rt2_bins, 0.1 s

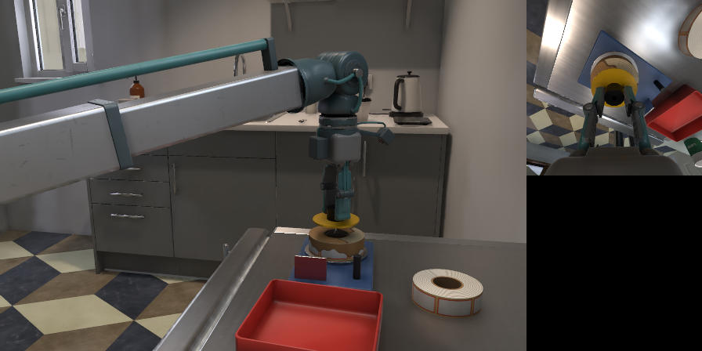R 695 697 103, 0 0 -100, 57 -82 0, 31. Camera 759 -88 346, -23 94 -23, 97 24 -1

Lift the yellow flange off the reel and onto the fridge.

0 133 120 133 128 128 125 251
